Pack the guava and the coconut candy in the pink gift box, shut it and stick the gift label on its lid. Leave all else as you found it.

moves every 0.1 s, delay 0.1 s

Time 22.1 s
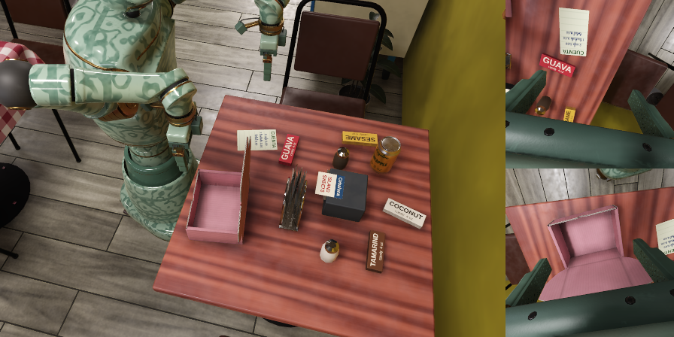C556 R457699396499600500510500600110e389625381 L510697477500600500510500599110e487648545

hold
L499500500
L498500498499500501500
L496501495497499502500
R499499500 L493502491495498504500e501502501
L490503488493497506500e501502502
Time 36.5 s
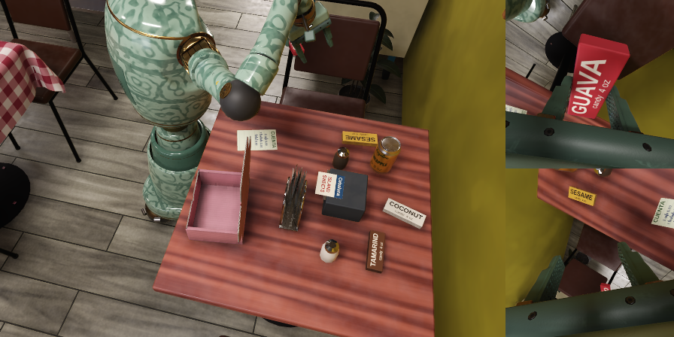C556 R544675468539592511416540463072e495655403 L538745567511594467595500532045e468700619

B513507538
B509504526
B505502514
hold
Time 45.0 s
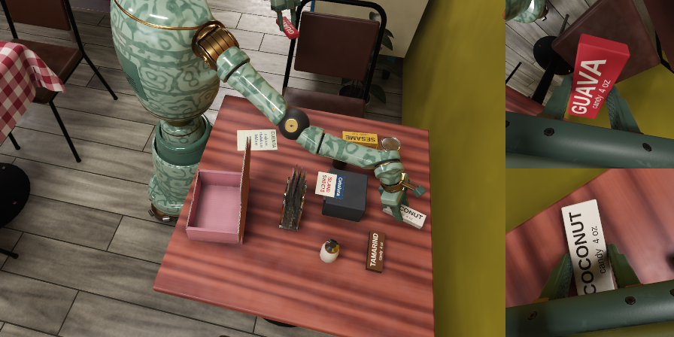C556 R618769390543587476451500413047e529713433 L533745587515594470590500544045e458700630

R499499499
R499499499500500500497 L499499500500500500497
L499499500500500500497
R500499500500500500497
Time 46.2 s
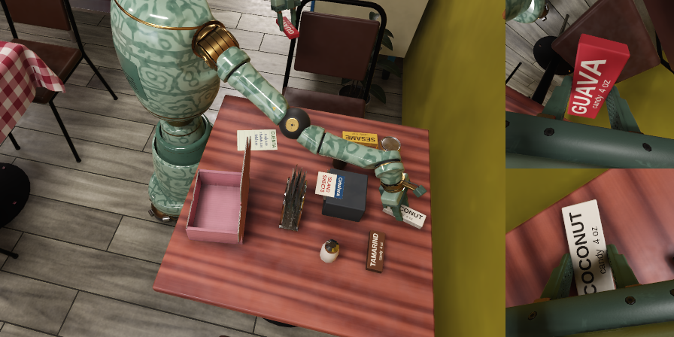C556 R618769390543587476451500413045e529713433 L533745587515594470590500544045e458700630

R499478500500500500497
R499465500500500499497 L499499500500500500497
R498454501500500499497 L499499500500500500497
R497448503500500500497
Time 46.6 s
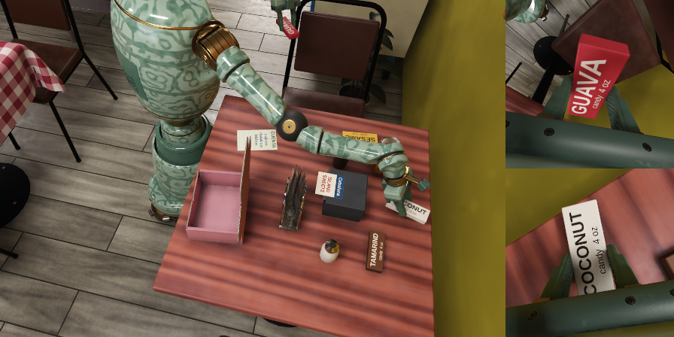C556 R618755390543587475451500413045e526711429 L533745587515594470590500544045e458700630

R497447507500500500497
R496449515500500500497e500493497 L500499500500500499497
R495453524500500500497 L500499500500500499497
R495460533500500500497
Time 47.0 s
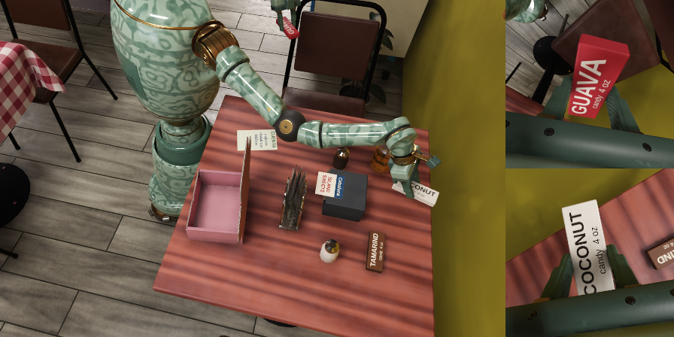C556 R616734396543587475450500413045e525708427 L534745587516594470590499544045e457700630

R495467541500500500497
R495472545
R494475547
R492478548501500501497
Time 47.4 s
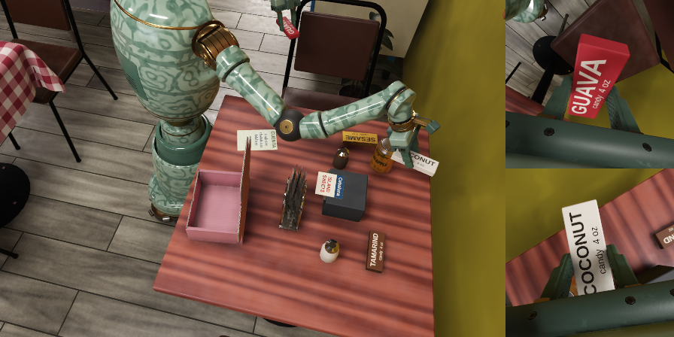C556 R614721414544586474450499413045e526709428 L534745587515594470590499544045e457700630

R491479549501501501497 L499499500
R488482549501502500497
R485483550501502500497 L497500501500500500497
R482486549501503500497 L490502504500499500497
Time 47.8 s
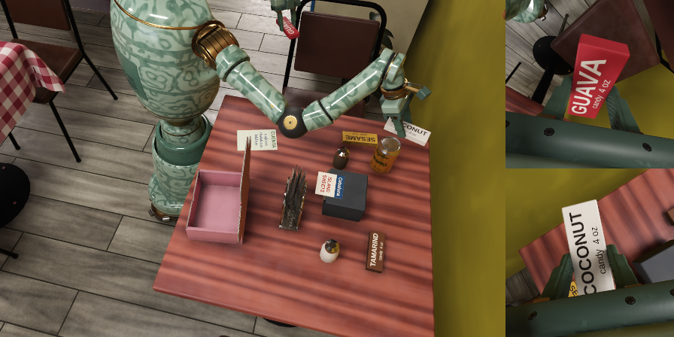C556 R609714435543586473448499414045e528705428 L533745588515594470590499544045e457700630

R479488548501505500497 L480505508
R476492548501506501500e502468494 L468509512499498500500
R473495547501506501500e506476501 L459511516499497501500
R471497545501507501500e510491509 L456512518500497501500
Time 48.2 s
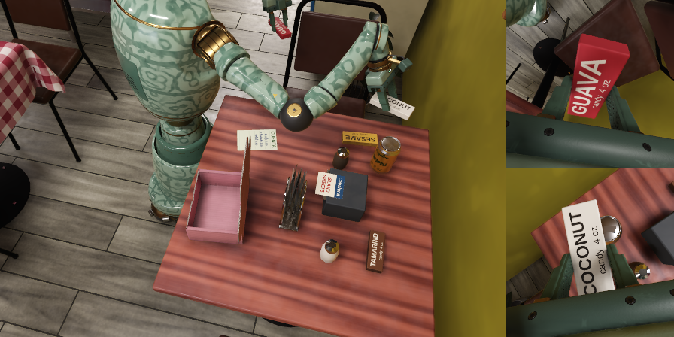C556 R599710455540586470442499419045e529693426 L521749592517594470588499547045e446704639

R471498543501507500500 L458512517500497501500
R475499538501507500497 L470509512
R479500533501506501497 L482505507
R482500530501505501500 L489502504500499500500
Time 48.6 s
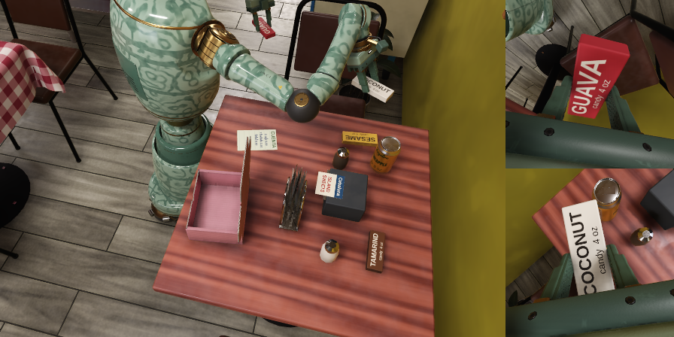C556 R588710471537586466434500425045e534690431 L508753598517594470587500549045e433706646

R481499529501505500497 L493501503
R479498530501505500497 L496500502
R479498532501505501497
R476499536500506501497
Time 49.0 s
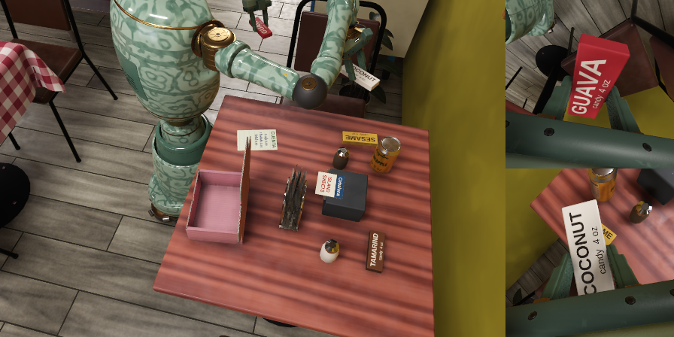C556 R579710484535587465428500430045e538681437 L506753599517594470587500550045e431706647

R472498541500507500497e513466529 Le501500500
R470497544500507500497e511461533 L500499500500500500497
R470498544500507501500e509461538 L499499500500500500497
R470499545501507501500e506461544 L499499499500500500497
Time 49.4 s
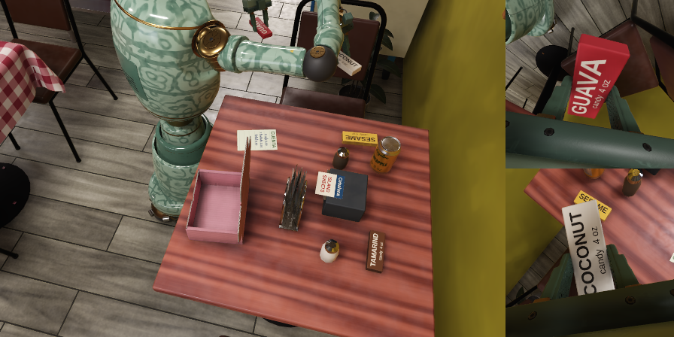C556 R567709502531586460421499438045e543665451 L506753599517594470587500550045e432706647

R470499545501507500497e501459547
R471498544501507500497 L500499500
R473498540501507501497
R479499531501505501497 L500499500500500500497
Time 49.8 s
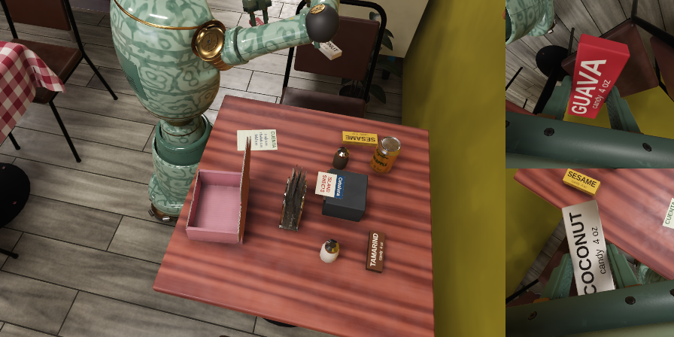C556 R555709519526586457415500447045e543651471 L506753599517594470587500550045e432706647

R486500522501503501497
R492500512501501501497
R497500504500500500497
R499499500500500500497 L499499499500500500497
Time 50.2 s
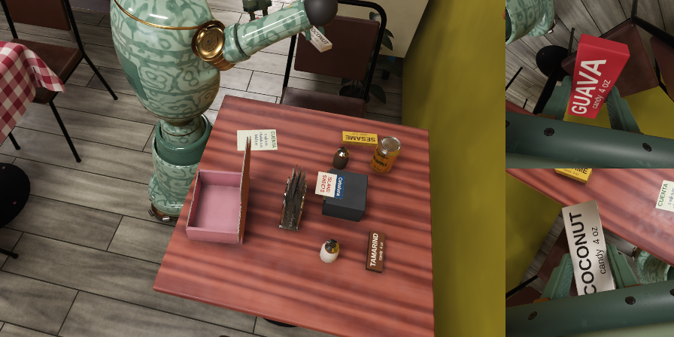C556 R551709525525587457413500450045e542649478 L506753599517594470587500550045e432706647

R499499500501500500497 L499499500500500500497
R499499500501500500497
R499499500500500500497 L500499500500500500497
R499495500500500500497e496491501 L500495499500500499497e499495500
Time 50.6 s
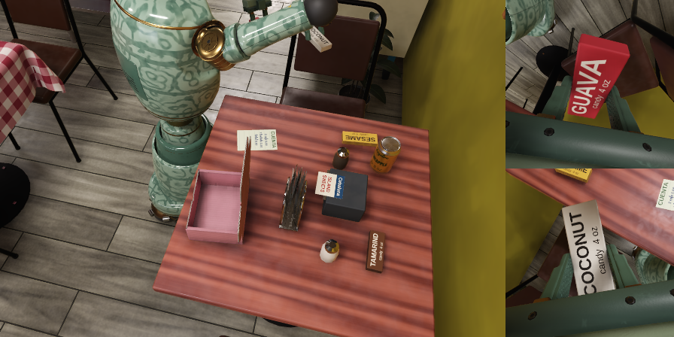C556 R551709525525587457413500450045e542649478 L506753599517594470587500550045e432706647

R499487499e491478501 L499487499e498486499
R498479499e487468501 L498479500500500500497e498478497
R498473499e486465502 L498474500500500500500e498474496
R499473500e487466502 L500473499e498474496
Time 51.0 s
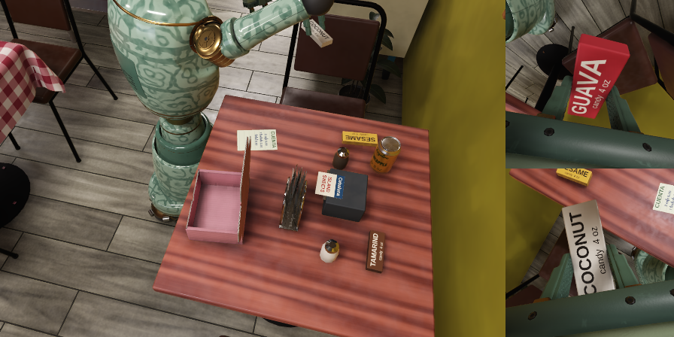C556 R551701525525587457413500450045e537636478 L506745599518594470587500550045e431697646

R500478500e490472501 L500477499e498477495
R500479500e492475502 L499480500e498478495
R500479500e493475501 L499480500e498478496
R499480500e493476502 L500480500e498479495
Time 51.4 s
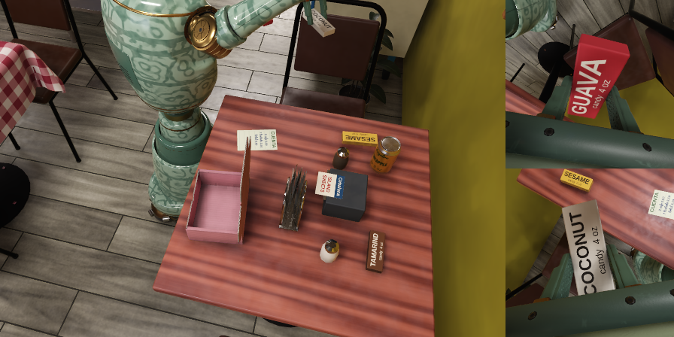C556 R551691525524587457413500450045e533625479 L506736598517594470587500550045e430687644

R500480500e493476502 L500480500e498479495
R500483500e494477503 L500482500e498480495
R500489500e496482503 L499489500e499486495
Re498491503
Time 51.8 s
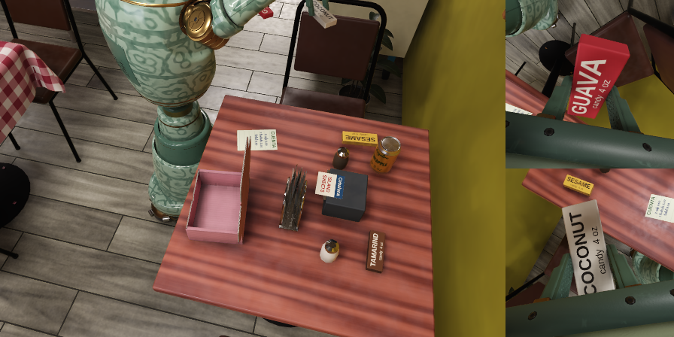C556 R551684525524587457413500450045e531615480 L506729599517594470587500550045e429679642

R500499500500499500497 L500500500500500500500
R500500500500499500497
R500498500500500500497
R499498499500500500497
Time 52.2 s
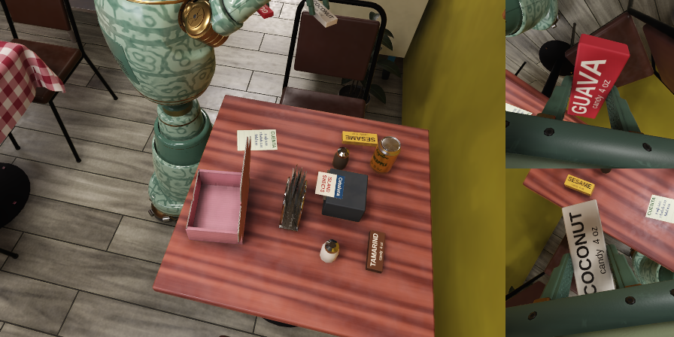C556 R551685525525587457414500450045e531615480 L506729599517594470587500550045e429680642

hold
hold
hold
L499498500500500500497 B499500499
R499499500 L499498500500500500497 B497498497
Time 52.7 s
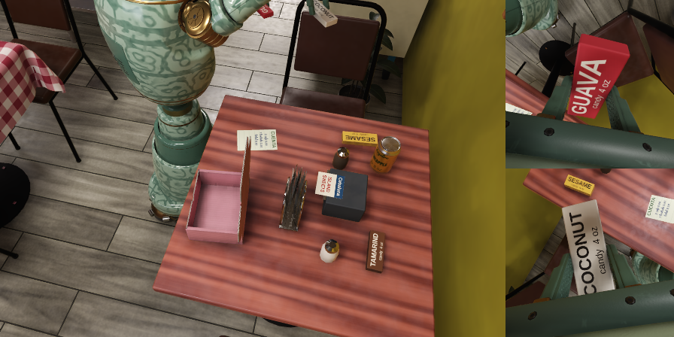C556 R551685525525587457414500450045e531615480 L506729599517594470587500550045e429679642

B493494494
L500499498 B488491491
B484488487
B480485484
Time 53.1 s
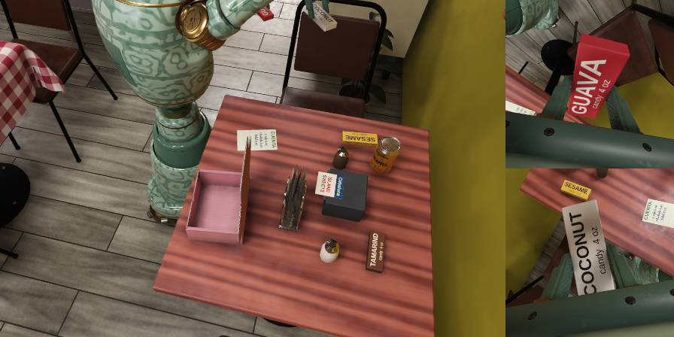C556 R550685516523587456412499452045e528615472 L507729591516594470588500548045e431679636

R499499499500500500497 B476482481
R499499499500500500497 B472479477
B469477474
B466475472
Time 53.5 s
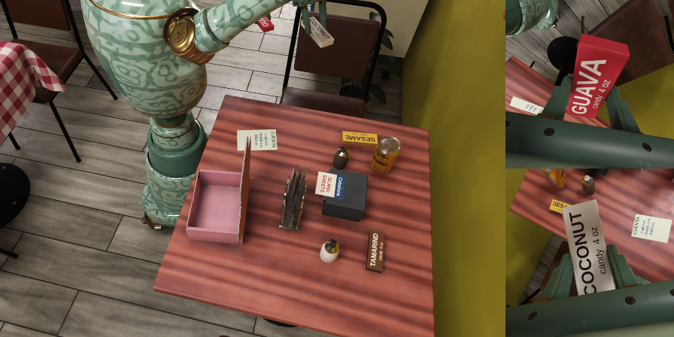C556 R545685494520587455409499458045e520615451 L507729571514594469591500542045e434679621

R499499499500500499497 B463473470
R499499500500500499497 B460471468
R499499499500500500497 B458470466
B456468464
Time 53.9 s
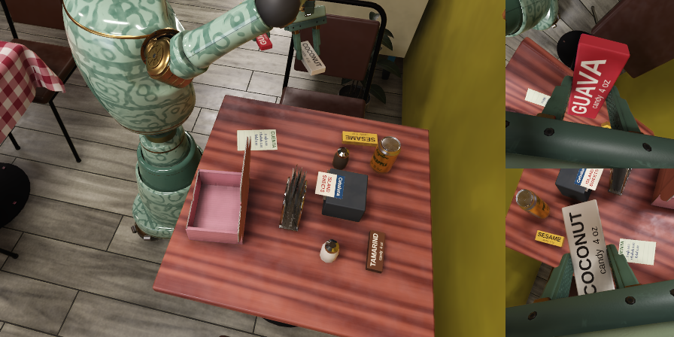C556 R535685463516587453406500467045e507615422 L505729543511594468594500533045e437679600

B454467463
B454467463
B454467463
L499499501 B453466462
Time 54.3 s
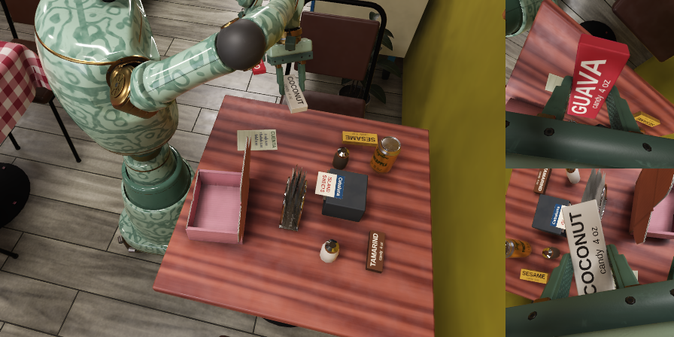C556 R520685427511587452403500478045e487615390 L499729510508594467598500522045e438679574

R499499500500500500497 B453466462
R499498500500500500497 B454467463
B455468464
R499499501 B456468465
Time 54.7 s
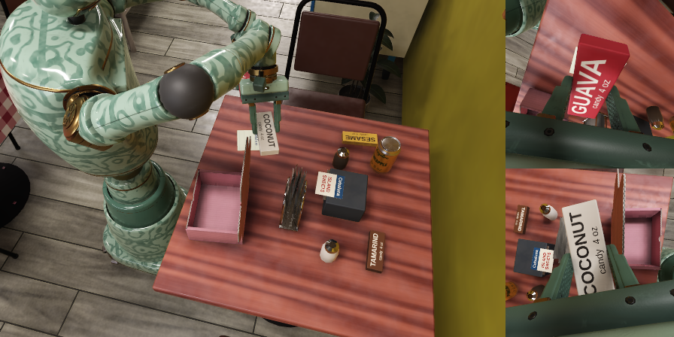C556 R504685397506587451401500487045e471615367 L491729482504594466599500512045e437679555

R499499501500500500497 B459470467
R499499500500500500497 B461472468
R499499500499500500497 B464474470
R500499502499500500497 B467476473
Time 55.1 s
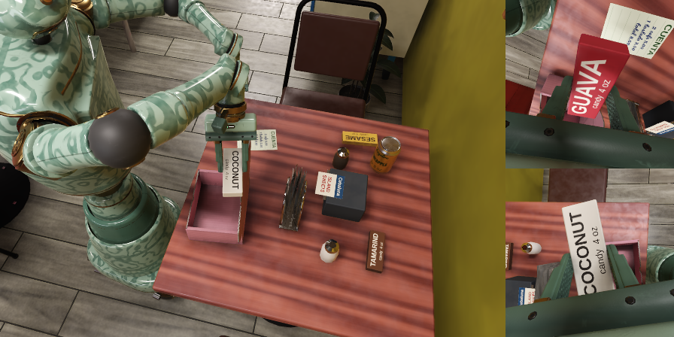C556 R482685366500587450400499498045e442615337 L479729452501594466600500501045e433679527

R500499501500501500497 B471478477
R500500501500501500497 B474480479
R500500500500500500500 B478484482
B482487485
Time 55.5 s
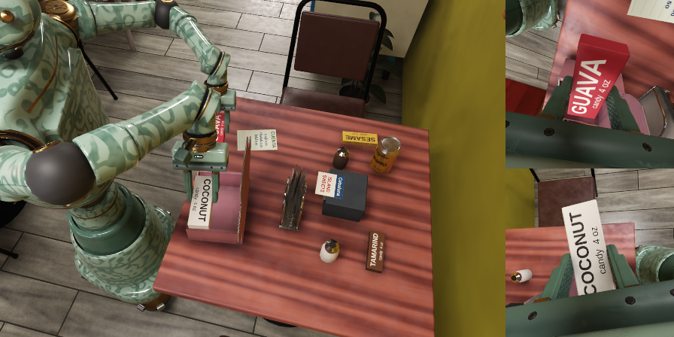C556 R468685348497587451400500505045e426615322 L470729435498594466600500495045e429679513

R500499502500500500497 B486489488
R500499502500500500497 B490492492
B495496496
R500499501499500500497
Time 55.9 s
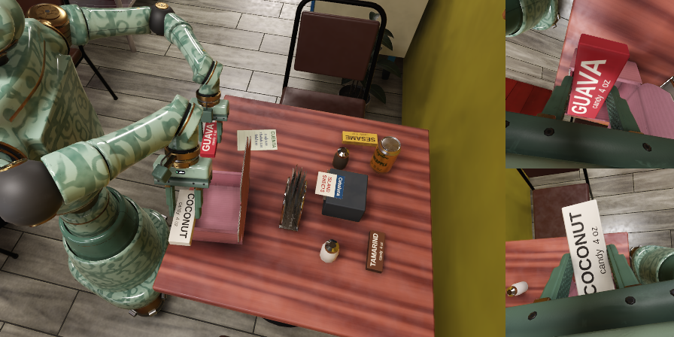C556 R462685342496587451400500508045e420615317 L466729428498594466600500492045e427679507

R501499502499500500497 L500500502500500500497
R500499501500500500497 L500500501500500500497
R499499499500500500497
R498499499500500500497
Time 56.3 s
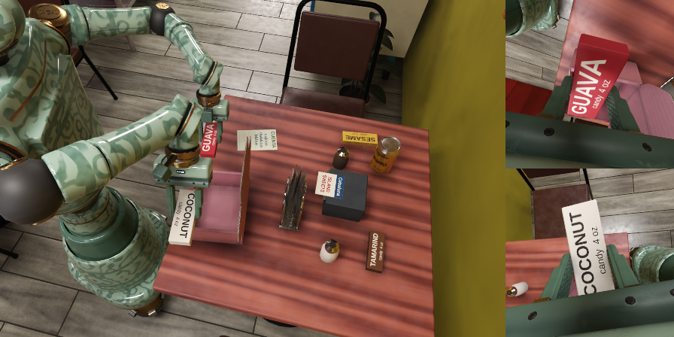C556 R462684342496587450400500508045e420615317 L466729428498594466600500492045e427679507

R499499500500500500497
hold
R500499500500500500497 L500499500500500500497
R499499500500500500497 L499499500500500500497
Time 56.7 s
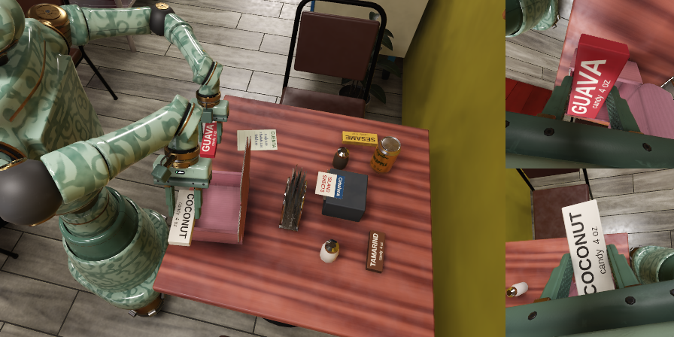C556 R462684342496587450400500508045e420615317 L466729428497594466600500492045e427679507

R499500500500500500497 L499499500
R499500500500500500497
R499499500500500500497
R499499500500500500497 L500499500500500500497
L500499500500500500497
R500499500500500500497 L499499500500500500497
R500499500500500500497 L499499500500500500497
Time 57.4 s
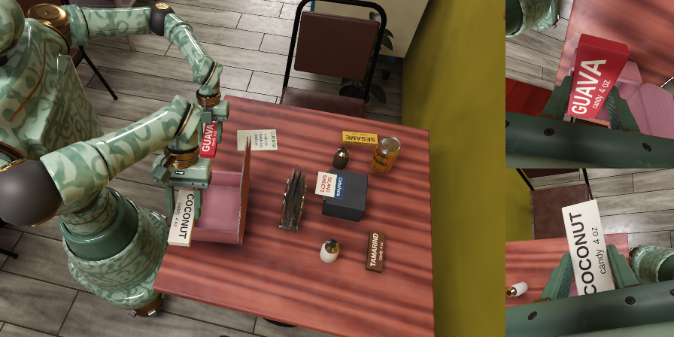C556 R462685342496587451400499508045e420615317 L466729428497594466600500492045e427679507

R499499500500500500497
R499499500500500500497
R499499500500500499497
R499500500500500499497
R499499500500500500497 L500501496
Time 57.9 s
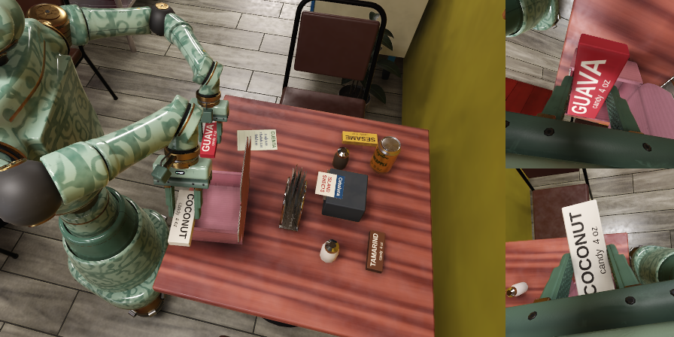C556 R462685342496587451400500508045e420615316 L466729428497594466600500492045e427679507

R500499500500500501497 L500504488
R500499500 L500508477
L501512465
L501515457
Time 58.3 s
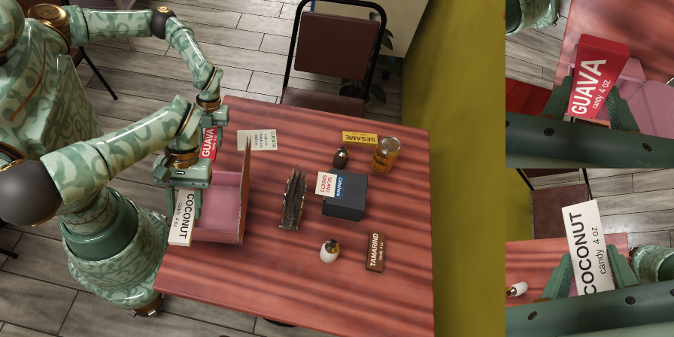C556 R462684342495587451400499508045e420615317 L467732421497594466600500492045e430682499

L501517454
L502518453
L502521455499501499500
L503528461
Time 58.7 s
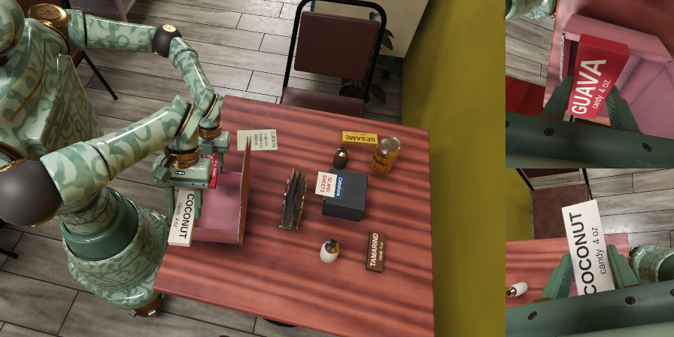C556 R462684342496587451400499508045e420615317 L468740402497594466600501492045e434687481

L505537470
L506542481
L506539489
L505532495
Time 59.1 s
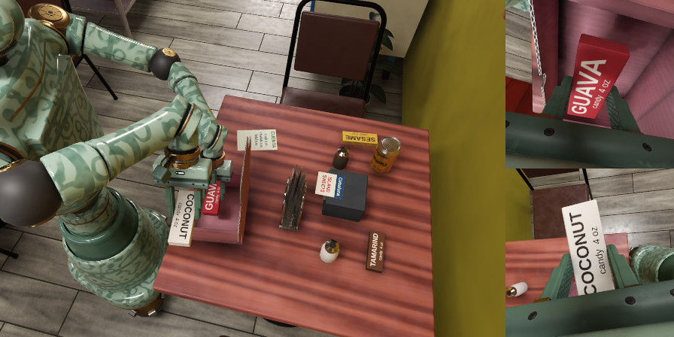C556 R462685342496587451400499508045e420615317 L470756390496594466600501491045e431695468

L502523498
L501517500
R499499500500500500497 L500513500
R499499500500500500497 L500510501500500500510
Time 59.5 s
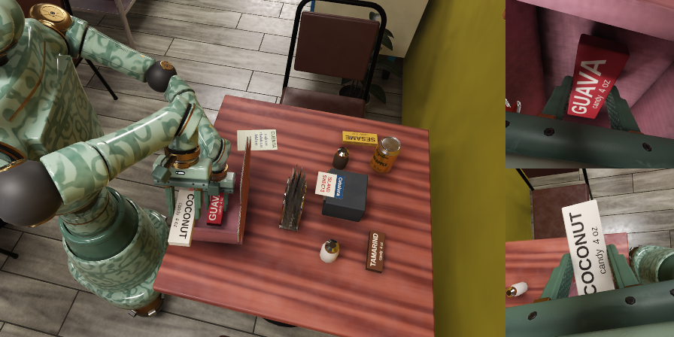C556 R462684342496587451400499508045e420615317 L471765389497594466600500491045e429699464

R499499500500500500497 L499505500500500500509
R499499501500500500497
R500499501500500500497
R500499500500500500497 L500495501
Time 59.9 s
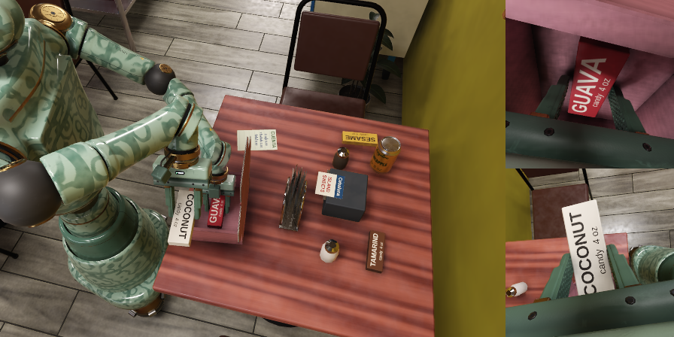C556 R462684342495587451400499508045e420615317 L471768389497594466600500491054e429699463

R499499500500500500497 L499486501
R499499500500500500497 L498473500
R499499500500500500497 L497461500
R499504499499500500497 L498455505
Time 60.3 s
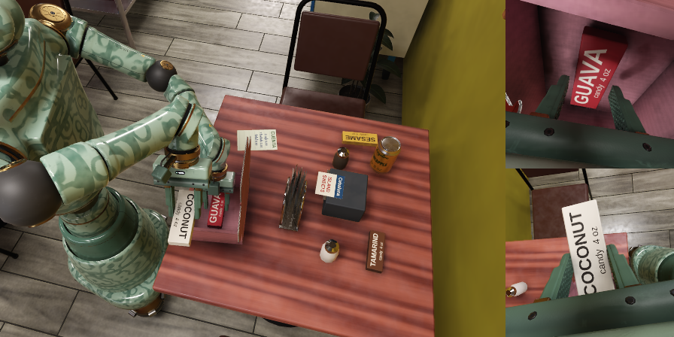C556 R462684342495587451400499508045e420615317 L471759389497594465600500491054e431695467

R499513498499500500497 L498455515e511476525
R500525497500500500497e510521490 L500460527
R501537495500500499497e513530486 L502470539
R501546492500500499497 L504476546
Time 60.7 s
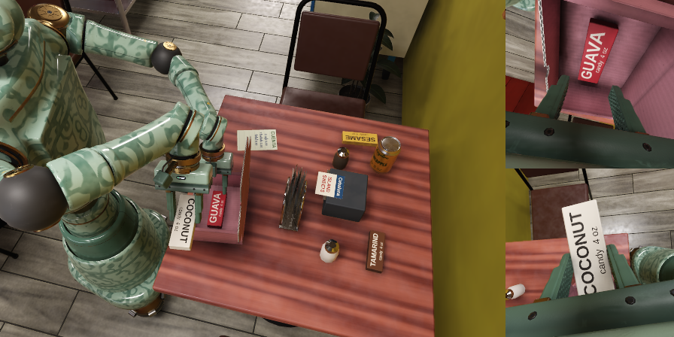C556 R462692341495587451400499508045e424623313 L470741397498594465600499491054e434686481

R500549492500501500497 L503478549
R499550493500501500497 L504477550
R500551495500500499497e512540492 L505478549
R501549501500500499497e513542497 L508478548
